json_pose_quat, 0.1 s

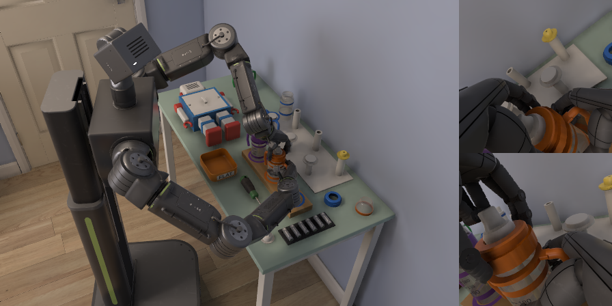R 524 64 73, -46 78 -42, 86 51 0, 51, tips 12 8 104, 18 71 105, 3 71 105, -10 70 102, -23 67 92. L 524 64 134, 0 -1 -100, -87 -50 1, 57, tips 13 -4 105, 20 -72 105, 5 -74 105, -8 -34 55, -18 -33 50. Base. Camera 241 -1026 1147, 8 74 -67, 99 -10 0
{"right": {"position": [0.524, 0.064, 0.073], "rotation": [0.466, -0.418, -0.733, -0.266], "gripper": 0.051, "thumb": [0.012, 0.008, 0.104], "index": [0.018, 0.071, 0.105], "middle": [0.003, 0.071, 0.105], "ring": [-0.010, 0.070, 0.102], "little": [-0.023, 0.067, 0.092]}, "left": {"position": [0.524, 0.064, 0.134], "rotation": [0.004, 0.865, -0.502, 0.001], "gripper": 0.057, "thumb": [0.013, -0.004, 0.105], "index": [0.020, -0.072, 0.105], "middle": [0.005, -0.074, 0.105], "ring": [-0.008, -0.034, 0.055], "little": [-0.018, -0.033, 0.050]}, "base": [0.000, 0.000, 0.000]}

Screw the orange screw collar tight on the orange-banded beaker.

{"right": {"rotation": [0.465, -0.419, -0.733, -0.265], "gripper": 0.036, "thumb": [0.012, 0.036, 0.100], "index": [0.017, 0.055, 0.104], "middle": [0.003, 0.064, 0.104], "ring": [-0.011, 0.066, 0.102]}, "left": {"position": [0.524, 0.065, 0.135], "rotation": [-0.001, 0.880, -0.474, 0.000], "gripper": 0.042, "thumb": [0.013, -0.005, 0.105], "middle": [0.005, -0.073, 0.105], "little": [-0.017, -0.033, 0.050]}}
